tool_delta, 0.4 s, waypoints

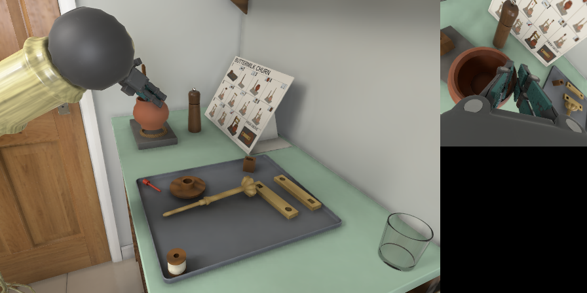R -213 321 977, 59 69 41, 71 -21 -67, 12. Base. Camera 521, 1 46 89, 100 -3 0

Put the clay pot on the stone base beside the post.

R517450534505502495488 B500500500
